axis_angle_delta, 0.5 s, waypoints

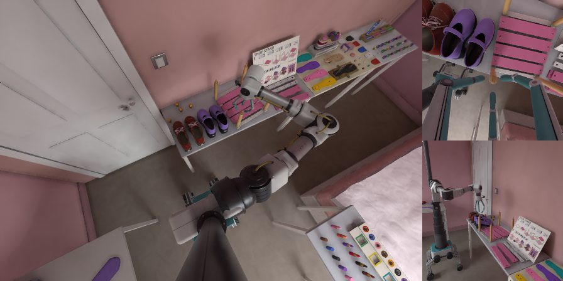R 456 -456 265, 4 0 -100, -20 -98 -1, 43, tips 0 -28 199, 24 14 199, -24 14 200. Base. Camera 31 -36 1170, 32 -15 -93, -44 -90 0

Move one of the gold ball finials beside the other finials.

position: 13.8 12.7 -5.1; rotation: 0.00 -0.66 0.75 21.0; thumb: 0.0 0.1 0.0; index: 0.0 0.0 0.0; middle: 0.0 0.0 0.0
base: 0.0 0.0 0.0
